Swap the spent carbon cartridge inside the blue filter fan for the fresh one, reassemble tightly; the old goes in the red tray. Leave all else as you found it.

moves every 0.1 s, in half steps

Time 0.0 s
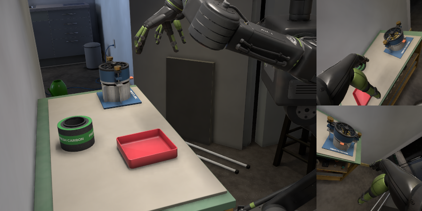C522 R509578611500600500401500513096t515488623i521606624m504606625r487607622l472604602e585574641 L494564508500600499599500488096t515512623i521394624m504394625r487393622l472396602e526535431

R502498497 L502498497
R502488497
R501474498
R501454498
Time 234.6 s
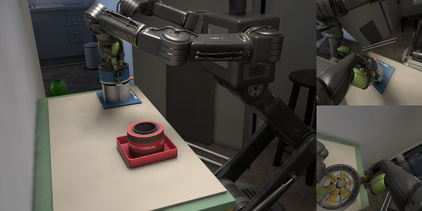C522 R443585582500600499407501536019t513529624i524564625m506563625r490542556l478541551e483541649 L456585544500600500474500404019t516471624i524436625m506437624r490458556l478459551e506557483

R501496498502514501500t501497500i500503500m500503500 L504498500499514502500t500503500i500497500m500497500
R503496499502478501500t501496500i500505500m500504500 L504498500497478501500t499503500i500496500m500495500
R503496499500438500500i500503500e524514549 L504498498497438501500
R503498499498408499500i500502500m500502500r500500501 L502498497498406499500t500501500e537490413
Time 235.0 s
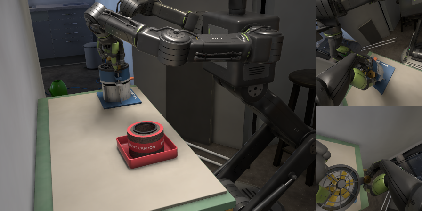C522 R443585582501600500403501523027t514525624i524568625m506567624r491541556l478540552e485542651 L456586544500600499486499401027t516475624i524433625m506433624r491459556l478460552e507557479

R503498499500398500500t501499500m500502500r500500504l501499504 L502496497500396500500
R503498499499400502500r499500507l501499503 L504496498502400501500t500501500m500499501r499500503l500500502e541452438
R501496498497402501500i500501500m500502500 L503496499502406501500t499501500i500499501r499501503l501500503
R500498500497406501500m500501501r500500504l500500502e523524532 L504498498503408499500m500499501r500501507
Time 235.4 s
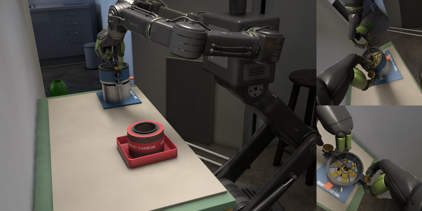C522 R443584582500600500413500451030t515524624i524569625m506569625r490540563l479539555e492550664 L456585544500600499557499418029t516475624i524432625m506431625r490459559l478460554e516548466

R501500498498410499500r500500502 L504498498501410498500i500499500l501501505
R501498498498408499500r500500502l500500502 L504498498501408498500r500501503
R501496498499408502500r500500502l500500502 L503498499501408498500r500500502l500500503
R501498498499402502500e467528469 L503498499500402500500r500500502
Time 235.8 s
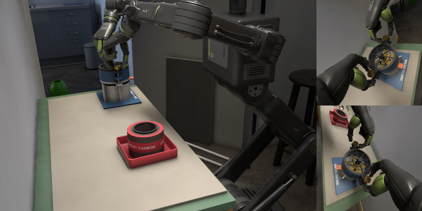C522 R443584582500600500462500407030t515524624i524570625m506569625r490540565l478539558e492554665 L456585543501600500596499471030t515476624i524431625m506431626r490460564l479461558e518535469

R502498497499396502500l501500502 L501498498500396500500l500500501
R502500497498392499500 L501498498500394500500e483458592
R502498497500388500500 L501498498501390498500
R502498497499388502500e449490409 L503496499500386500500e469508600
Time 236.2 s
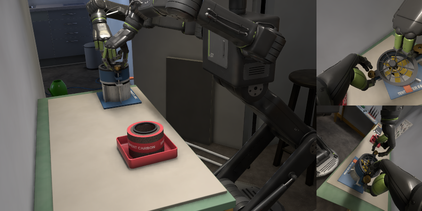C522 R443585582500600500539500408030t515524624i524570625m506569625r490540566l479539559e481557652 L456585543500600500588500547030t515476624i524431625m506431626r491460565l479461559e515526487

R502498497499388502500m500499500 L504498498501386498500t500499500m500502500e457550593
R504496498500406500500t500504500i500496500m500495500 L505500499499406497500t500495500i500504500m500505500e465554575
R504498498502436501500 L507500500499436497500m500505500
R503498499502466501500t500504500i500496500m500495500 L507498500500466500500t500501500m500505500
